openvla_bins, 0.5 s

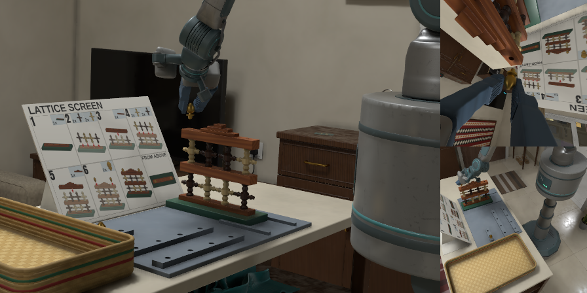R -84 -100 1792, -18 55 81, -98 -2 -20, 19. Base. Camera 1329, 5 -98 -17

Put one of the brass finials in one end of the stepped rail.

132 138 136 128 130 129 0 128 128 128
